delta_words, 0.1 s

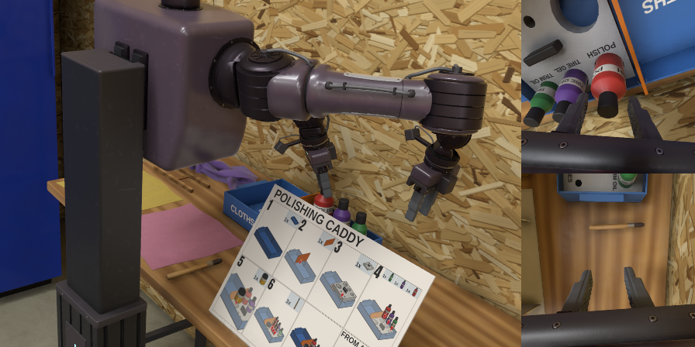R 388 624 1326, -14 98 15, 74 0 67, 40. L 223 709 1608, 31 95 4, -13 0 99, 50. Base. Camera 846, 3 39 92, 100 -8 0

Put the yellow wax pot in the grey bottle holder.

R right 0 L left 4 up 15 near 1 tipaway 0
